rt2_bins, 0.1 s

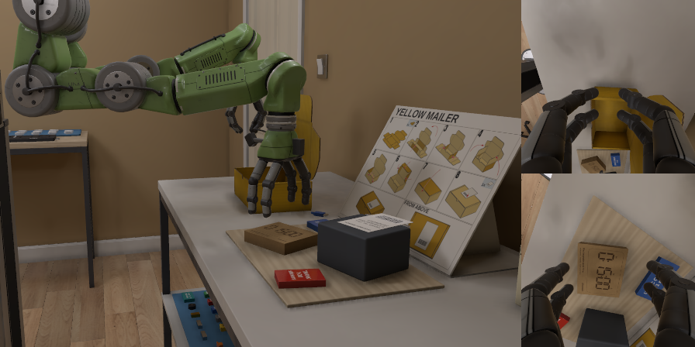R 500 -341 863, 0 0 -100, 83 56 0, 111, tips 18 -64 147, 18 64 146, -18 63 146, -18 -63 146. L 566 170 962, 0 -8 -100, 100 0 0, 28, tips 19 22 146, 18 -22 146, -18 -22 146, -18 22 147. Base. Camera 159 -1356 1123, 28 94 -18, 96 -28 0

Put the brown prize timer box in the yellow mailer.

0 127 126 127 129 126 124 30 128 128 128 128 128 128 128 128 128 128 128 128 128 128 128 128 128 128 199 128 128 128 128 128 128 128 128 128 128 128 128 128 128 128
